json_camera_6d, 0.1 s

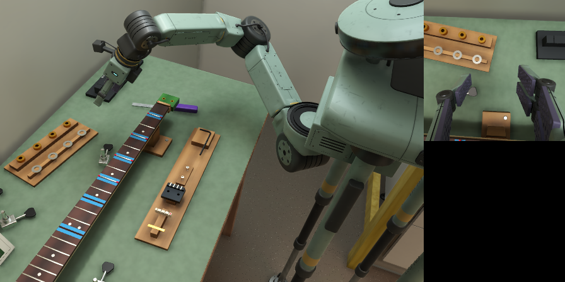R -289 -133 1066, -53 49 69, 30 -65 70, 66. Base. Camera 1750, 9 -70 -71
{"arm": {"position": [-0.289, -0.133, 1.066], "rotation": [-0.794, -0.574, -0.201, 0.297, -0.654, 0.696], "gripper": 0.066}, "base": [0.000, 0.000, 0.000]}

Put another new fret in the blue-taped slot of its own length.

{"arm": {"position": [-0.298, -0.172, 1.105], "rotation": [-0.675, -0.737, -0.026, 0.573, -0.547, 0.610], "gripper": 0.068}, "base": [0.000, 0.000, 0.000]}
